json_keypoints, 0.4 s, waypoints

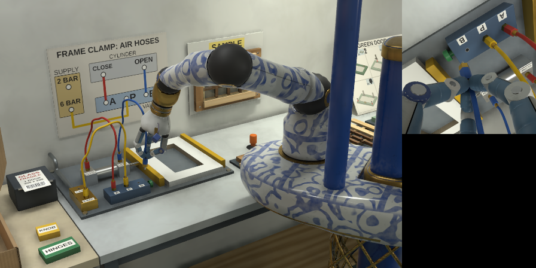R 502 148 937, 36 4 -93, 93 7 36, 4, tips 0 -9 144, 9 3 145, -10 5 145. Base. Camera -359 1292 1587, 47 -80 -38, -87 -50 -2
{"arm": {"points": [459.2, 143.0, 1049.3, 491.2, 147.0, 933.1, 513.1, 148.6, 941.6], "thumb": [0.0, -8.8, 144.3], "index": [8.9, 3.3, 145.0], "middle": [-10.1, 4.5, 144.9]}, "base": [0.0, 0.0, 0.000]}

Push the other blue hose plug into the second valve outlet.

{"arm": {"points": [473.3, 152.2, 1023.0, 512.6, 162.2, 909.6, 530.9, 162.1, 917.7], "thumb": [0.0, -8.9, 144.0], "index": [4.3, 3.0, 142.6], "middle": [-5.9, 2.9, 142.9]}, "base": [0.1, -0.4, 0.000]}
